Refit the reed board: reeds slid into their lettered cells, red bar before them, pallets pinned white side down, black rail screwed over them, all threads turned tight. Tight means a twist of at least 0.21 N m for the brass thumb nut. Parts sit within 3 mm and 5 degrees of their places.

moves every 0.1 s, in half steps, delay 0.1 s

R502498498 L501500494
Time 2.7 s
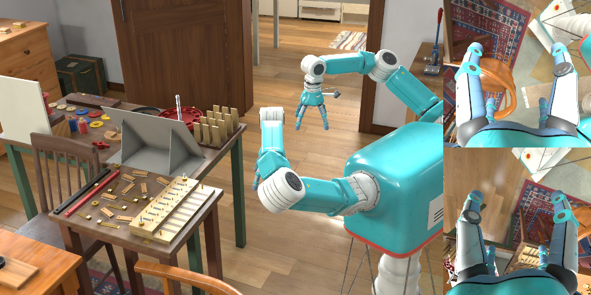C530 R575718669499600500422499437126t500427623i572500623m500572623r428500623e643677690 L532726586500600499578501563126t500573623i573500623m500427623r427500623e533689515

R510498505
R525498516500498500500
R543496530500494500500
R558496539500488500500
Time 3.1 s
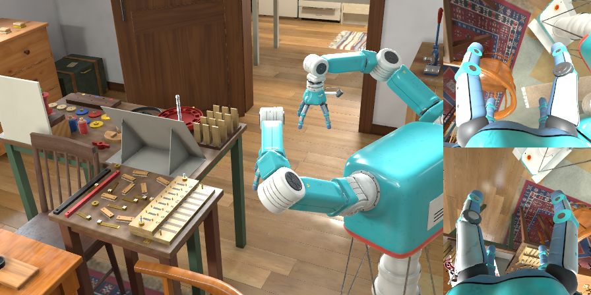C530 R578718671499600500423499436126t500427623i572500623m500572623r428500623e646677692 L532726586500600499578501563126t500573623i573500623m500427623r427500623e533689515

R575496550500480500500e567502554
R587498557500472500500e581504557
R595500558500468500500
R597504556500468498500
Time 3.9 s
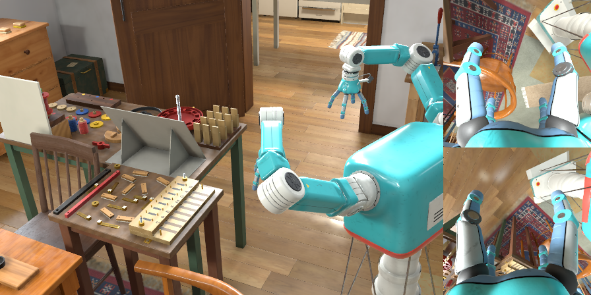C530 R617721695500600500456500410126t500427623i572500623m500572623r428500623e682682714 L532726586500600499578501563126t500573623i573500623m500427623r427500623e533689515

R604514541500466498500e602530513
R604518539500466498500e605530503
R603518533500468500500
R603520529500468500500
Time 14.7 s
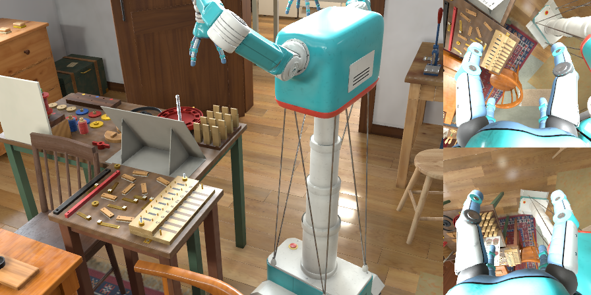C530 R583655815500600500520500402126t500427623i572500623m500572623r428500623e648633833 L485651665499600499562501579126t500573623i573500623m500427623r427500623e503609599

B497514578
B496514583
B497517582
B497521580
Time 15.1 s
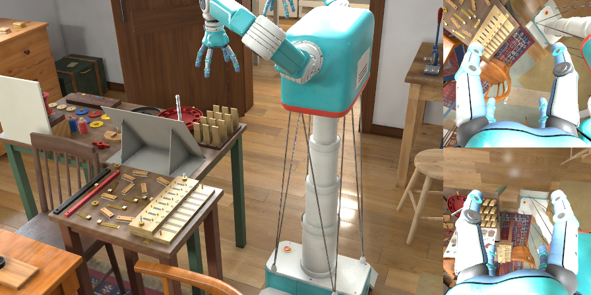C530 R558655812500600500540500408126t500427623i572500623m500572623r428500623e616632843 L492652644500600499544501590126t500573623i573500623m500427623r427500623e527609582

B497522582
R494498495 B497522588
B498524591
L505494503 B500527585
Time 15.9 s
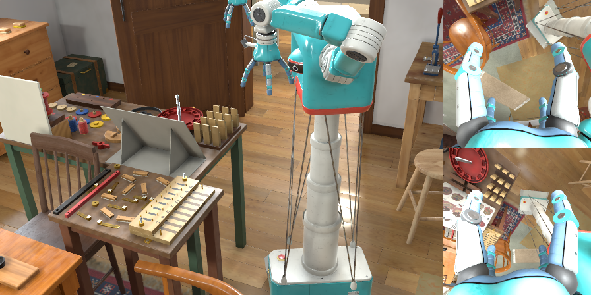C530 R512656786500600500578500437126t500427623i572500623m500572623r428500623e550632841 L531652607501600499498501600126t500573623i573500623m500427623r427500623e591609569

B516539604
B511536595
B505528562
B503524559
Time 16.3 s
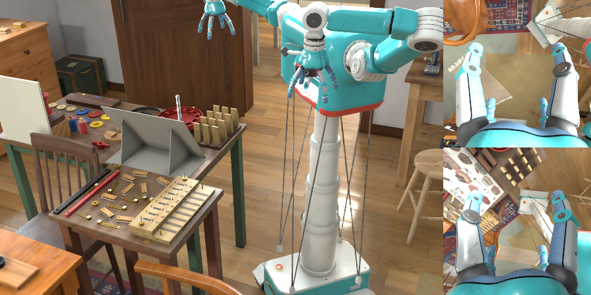C530 R487655750500600501594500465126t500427623i572500623m500572623r428500623e504634815 L562653586501600500467500594126t500573623i573500623m500427623r427500623e628606572

R507498525 L501486526 B503524581
B509526591
L474512459 B505519558
L479500488 B502514548
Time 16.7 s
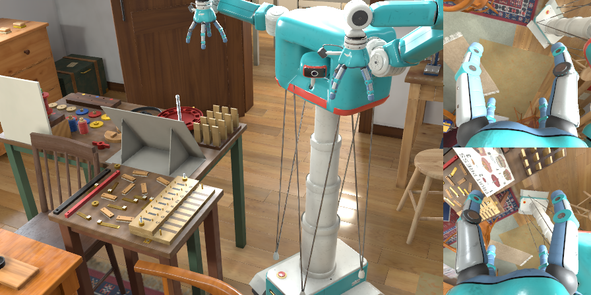C530 R480655727500600500599500487126t500427623i572500623m500572623r428500623e479634789 L589651584501600498447502585126t500573623i573500623m500427623r427500623e656605582

L492482532 B500514566
B506517581
B506515567
B502509534
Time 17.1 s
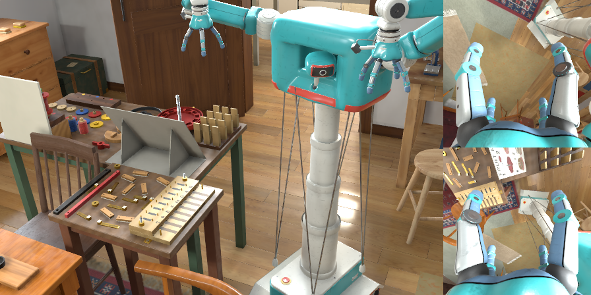C530 R477655701499600499600501509126t500427623i573500623m500572623r428500623e464634762 L615651585501600498429502571126t500573623i573500623m500427623r427500623e678603597

B499507541
R519488561 L517474561 B497508547
L553484559 B496511547
B496513547
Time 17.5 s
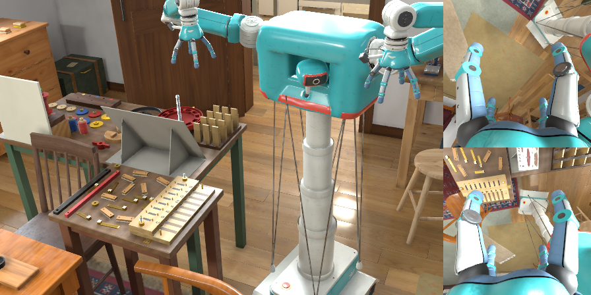C530 R469657684501600501598499519126t500427623i573500623m500572623r428500623e457631752 L617652582503600501422502563126t500573623i573500623m500427623r427500623e692610605

B496515540
L468504465 B496515537
B497513527
B497512526
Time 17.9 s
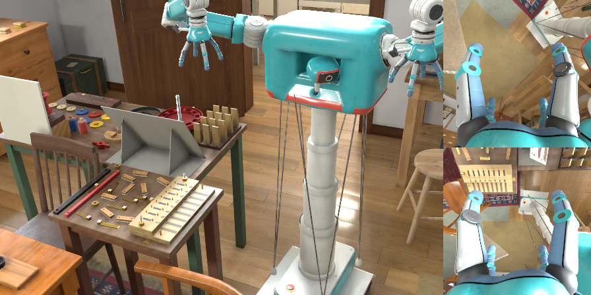C530 R475656670500600501595500532126t500427623i573500623m500572623r428500623e451632732 L636652589502600501415501552126t500573623i573500623m500427623r427500623e702609619

B497513522
L511492520 B497514517
R496500501 L494498498 B498515515
B498514511
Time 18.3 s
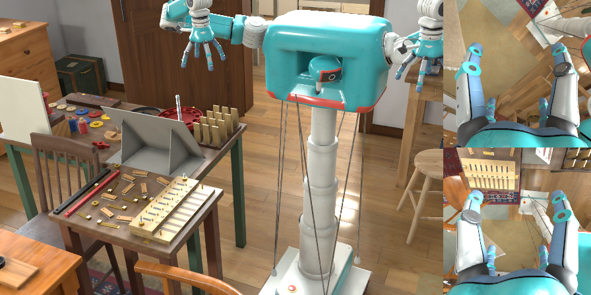C530 R479655667499600499593501537126t500427623i573500623m500572623r428500623e449632725 L644651595501600499412501547126t500573623i573500623m500427623r427500623e706608626

hold
hold
hold
hold
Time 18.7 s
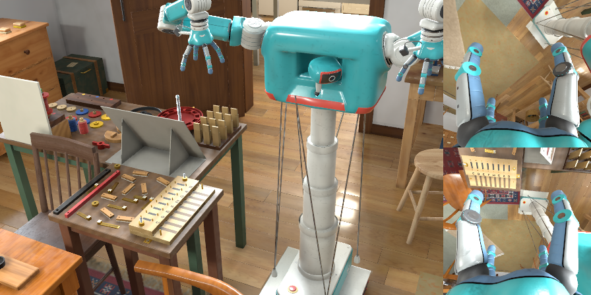C530 R478656664500600500592500538126t500427623i573500623m500572623r428500623e449632722 L644652594501600500411501546126t500573623i573500623m500427623r427500623e707608628

hold
hold
hold
R503496505
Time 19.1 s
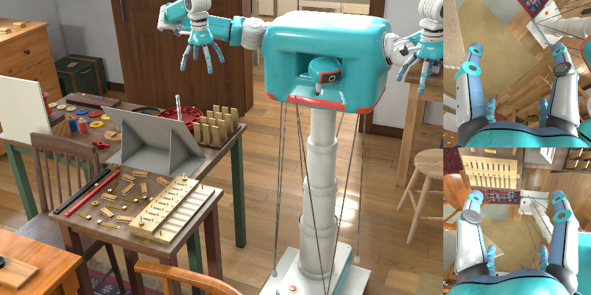C530 R478656664500600500592500538126t500427623i573500623m500572623r428500623e449632723 L644652594501600500411501546126t500573623i573500623m500427623r427500623e707608628

hold
hold
B500500498
B502500488
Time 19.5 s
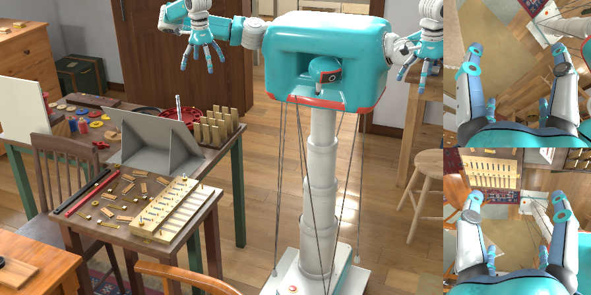C530 R479655664500600500592500538126t500427623i573500623m500572623r428500623e449632723 L645652594501600500411501546126t500573623i573500623m500427623r427500623e707608628

B504500471
R499498502 L500498500 B505499451
L496498499 B506499437
R497498503 B508497432
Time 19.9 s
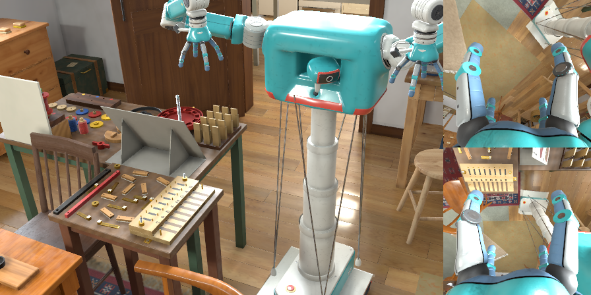C530 R477655670500600500595500532126t500427623i573500623m500572623r428500623e450632730 L638652590501600500414501552126t500573623i573500623m500427623r427500623e702608619

B508496432
B508495438
B507494451
B505492468
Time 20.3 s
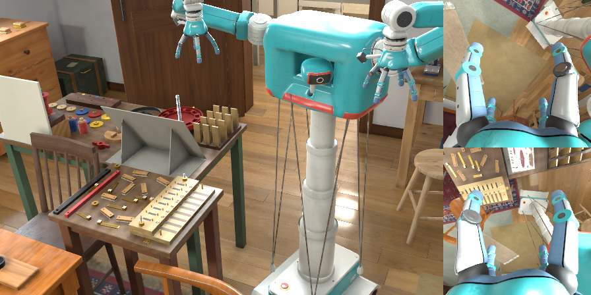C530 R473655692500600500599500511126t500427623i573500623m500572623r428500623e459632754 L612652578501600500428501569126t500573623i573500623m500427623r427500623e684607596

R500498498 B503491486
R502498498 L506498502 B504490500
B511490507
B521490513
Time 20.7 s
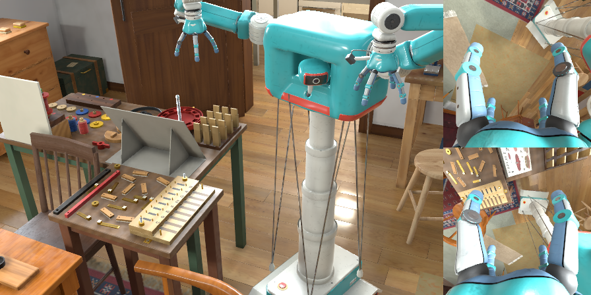C530 R472655695500600500600500507126t500427623i573500623m500572623r428500623e462632760 L607652576501600500431501572126t500573623i573500623m500427623r427500623e677608588

B530491523
B539492533
R480506474 B548494543
B556495552
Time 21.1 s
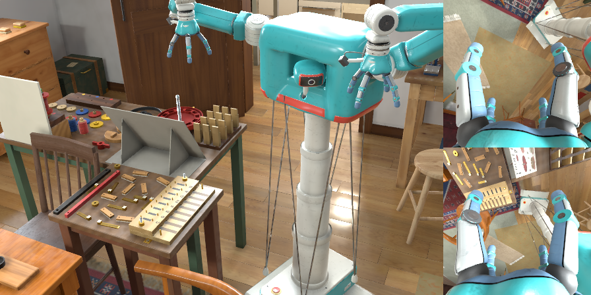C530 R463655687499600499600501507126t500427623i573500623m500572623r428500623e453633750 L599651568500600499431501572126t500573623i573500623m500427623r427500623e667606581

B562496557
B566497562
L488496495 B569498564
L486496493502498500500 B570498563
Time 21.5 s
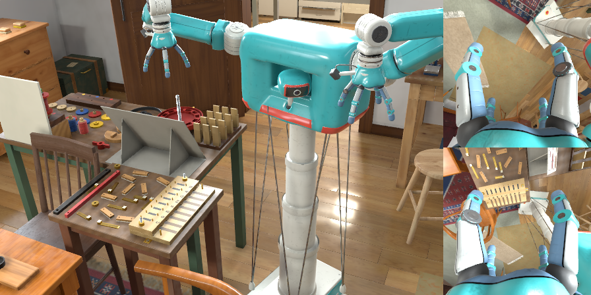C530 R445655656500600500599500515126t500427623i573500623m500572623r428500623e431634720 L590652549501600499425501566126t500573623i573500623m500427623r427500623e656604569

R494498497 B573499564
L467494504 B571502558
L456504482 B569504546
L485534452 B565505546
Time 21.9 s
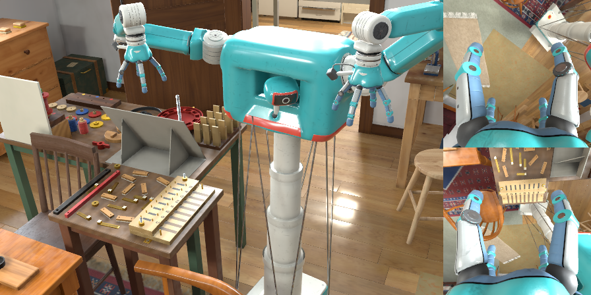C530 R427655625499600499597501526126t500427623i573500623m500572623r428500623e405635680 L582645536497600491420503559126t500573623i573500623m500427623r427500623e643599560

L515566456527486489500e562580470 B557505546
L514556510525482483500e563582470 B548504537
L512510561e559572481 B545505528
R542480553 L528472551489504507500e535536501 B538506513
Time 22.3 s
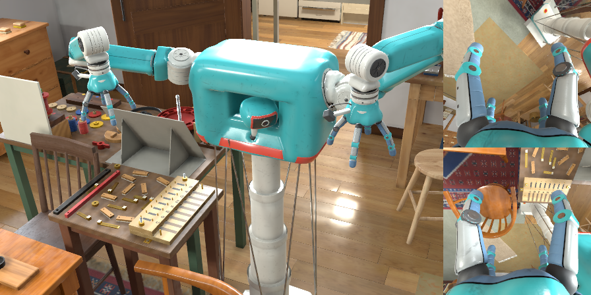C530 R410658579502600502592498539126t500427623i573500623m500572623r428500623e388634645 L578654511505600505409502542126t500573623i573500623m500427623r427500623e641603549

R553480529 L542486525488508509500e506502506 B529507498
L515494518e497490508 B518508492
L483498506e498494506 B508508488
hold
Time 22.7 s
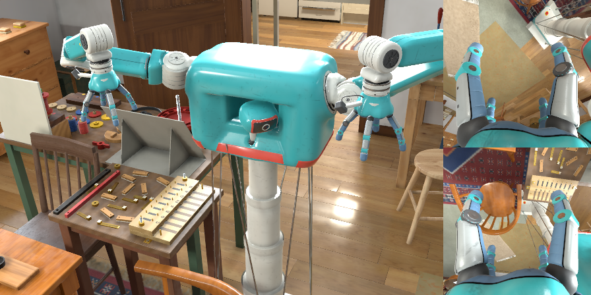C530 R414654572499600500591501542126t500427623i573500623m500572623r428500623e381632629 L582651509501600499409501542126t500573623i573500623m500427623r427500623e643609545

L510504497
hold
hold
hold
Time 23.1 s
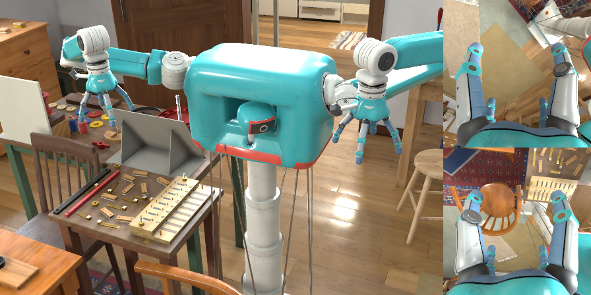C530 R414654574499600500592501540126t500427623i573500623m500572623r428500623e381633631 L581651507501600500410501544126t500573623i573500623m500427623r427500623e642608542

hold
hold
hold
hold
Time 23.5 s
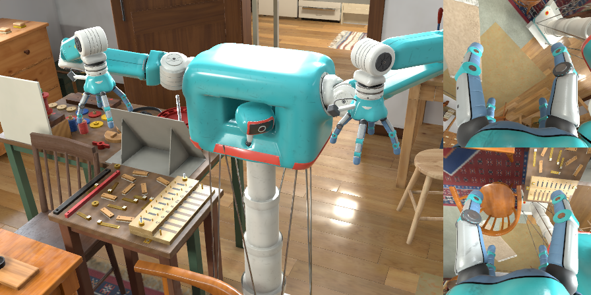C530 R412655573500600500592500540126t500427623i573500623m500572623r428500623e381633631 L580651506501600500410501544126t500573623i573500623m500427623r427500623e642608542

Rt500496498i498500500m500498500r502500500 B500500500
Rt500484491i493500502m500493502r507500502
Rt500475482i480500505m500480505r520500505
Ri480500504m500480504r520500504
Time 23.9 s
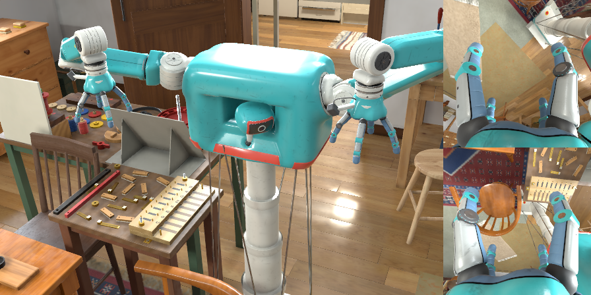C530 R412655573500600500592500540126t500418618i569500624m500569624r431500624e381633631 L580651506501600500410501544126t500573623i573500623m500427623r427500623e642608542

Ri480500503m500480503r520500503
Ri480500501m500480501r520500501
Rt500499499i480500500m500480500r520500500
Ri480500498m500480498r520500498
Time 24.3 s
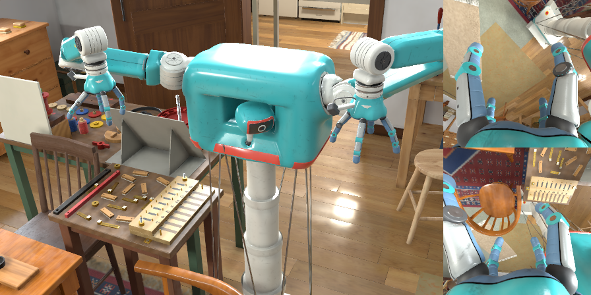C530 R412655573500600500592500540126t500403606i544500628m500544628r456500628e381633631 L580651507501600500410501544126t500573623i573500623m500427623r427500623e642608542

Ri481500497m500481497r519500497
Ri482500496m500481496r518500496
Ri485500496m500482494r515500496
Rm500482493
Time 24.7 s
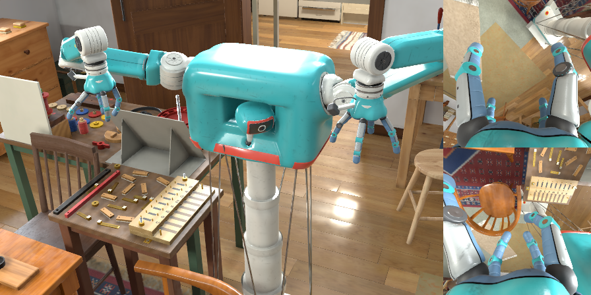C530 R412655573500600500592500540108t500403606i524500626m500524626r476500626e381633631 L580651507501600500410501544126t500573623i573500623m500427623r427500623e642608542

Ri495500499m500483492r505500499
Rm500484491
R499504502m500485489
R497506501m500486489
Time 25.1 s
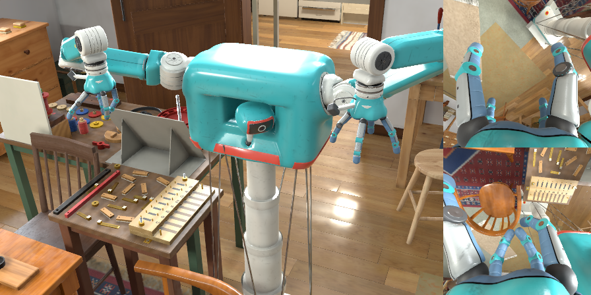C530 R412655573500600500592500540088t500403606i515500623m500504617r485500623e381633631 L580651507501600500410501544126t500573623i573500623m500427623r427500623e642608542

R497506501m500487488
Rm500488487
Rm500490488
Rm500494490
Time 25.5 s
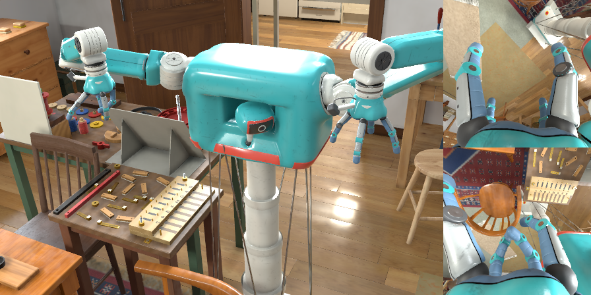C530 R412656573500600500592500540072t500403606i515500623m500488604r485500623e381633632 L580651507501600500410501544126t500573623i573500623m500427623r427500623e642608542

R499506502m500496492
R495522509500504500500m500498493e503490522
R488546517500510500500m500499494e505488546
R477572528499528502500m500500494e509490565
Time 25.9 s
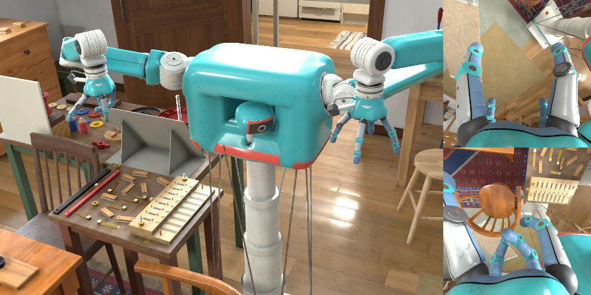C530 R412657574500600500592500539066t500403606i515500623m500482593r485500623e381632634 L580651506501600500410501544126t500573623i573500623m500427623r427500623e642608542

R472592537499550502500m500500494e512496574
R470596536499572504500m500500494e513500566
R472592532501584504500m500501495
R474588531501588504500m500501495
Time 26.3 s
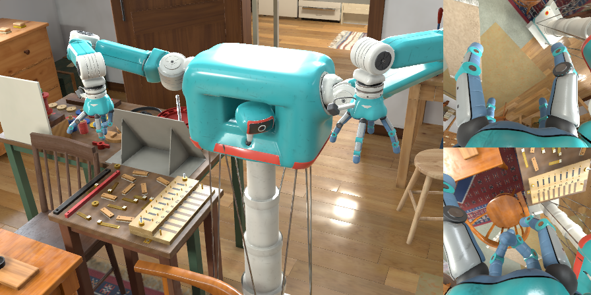C530 R405678581498600500600502496066t500403606i515500623m500482585r485500623e383632648 L580651507501600500410501544126t500573623i573500623m500427623r427500623e642608542

R474586531501588504500m500501496
R474586531502588505500m500501497
R473586533503590503500
R474586531503590503500m500500499
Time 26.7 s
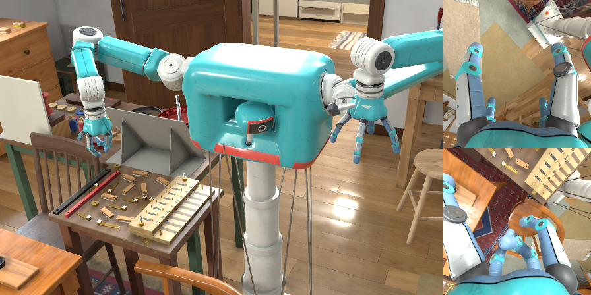C530 R400694587496600503581505442067t500403606i515500623m500483580r485500623e385632655 L580651507501600500410501544126t500573623i573500623m500427623r427500623e642608542

R472588530505590504500
R472588530506588502500
R472586532504588501500
R473586533504590501500
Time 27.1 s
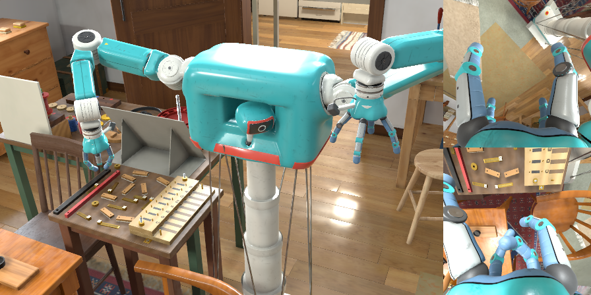C530 R393715595499600509520509402067t500403606i515500623m500483579r485500623e385635656 L580651507501600500410501544126t500573623i573500623m500427623r427500623e642608542

R474586531506590502500
R474586531506590500500
R472586530504588499500
R472588532503590499500
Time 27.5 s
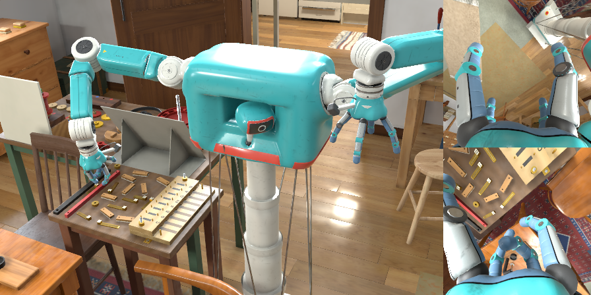C530 R388733602506599511455513412067t500403606i515500623m500483579r485500623e384642657 L580651507501600500410501544126t500573623i573500623m500427623r427500623e642608542

R473588533503590497500
R473586533503588497500
R472586532503588497500e499532502
R473588535501588496500e500534500
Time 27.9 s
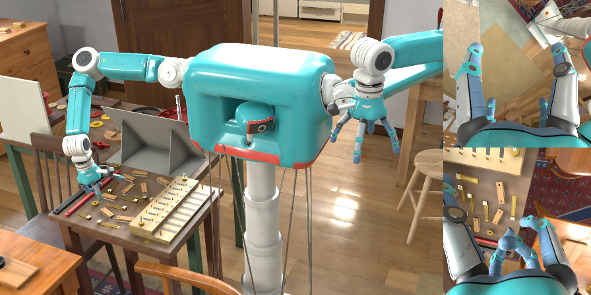C530 R382750608514599507414515452067t500403606i515500623m500483579r485500623e383650657 L580651507501600500410501544126t500573623i573500623m500427623r427500623e642608542

R473590535501588496500
R473594535501574498500
R473594535499556497500
R478576526498534499500
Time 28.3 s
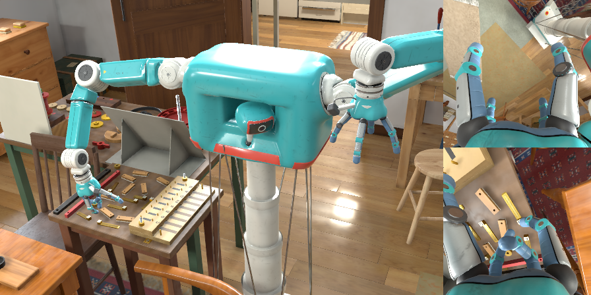C530 R376772616519598497403519517067t500403606i515500623m500483579r485500623e384661657 L580651507501600500410501544126t500573623i573500623m500427623r427500623e642608542

R485554518500516500500
R493528508
hold
hold
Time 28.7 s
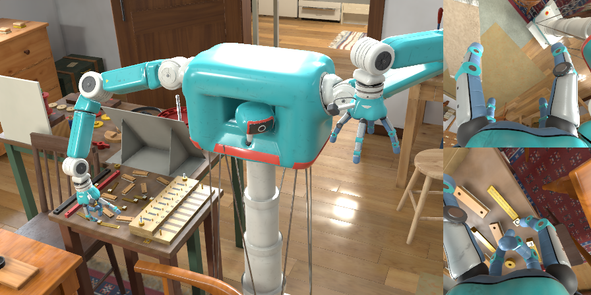C530 R373781619519598494406520528067t500403606i515500623m500483579r485500623e385671657 L580651507501600500410501544126t500573623i573500623m500427623r427500623e642608542

hold
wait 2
R499502497
hold
hold
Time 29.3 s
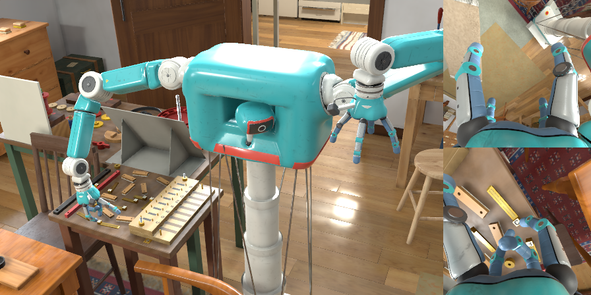C530 R373781619519598494406519528067t500403606i515500623m500483579r485500623e385671657 L580651507501600500410501544126t500573623i573500623m500427623r427500623e642608542

hold
R500514500499504502500
R501526503499510502500
R501528503
R499524502500504500500
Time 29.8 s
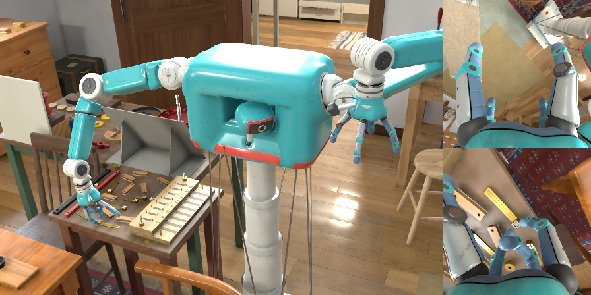C530 R373783619518598494407519531067t500403606i515500623m500483579r485500623e386673657 L580651507501600500410501544126t500573623i573500623m500427623r427500623e642608542

R500514500
hold
hold
hold
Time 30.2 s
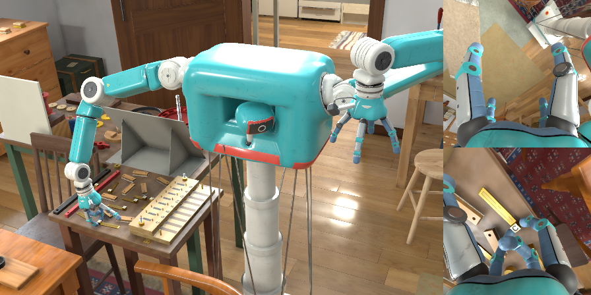C530 R373786619518598493407519533067t500403606i515500623m500483579r485500623e386675656 L580651507501600500410501544126t500573623i573500623m500427623r427500623e642608542

Ri492500500r508500500
Ri487500495r513500495
Ri486500494r514500494
Ri483500490r517500490
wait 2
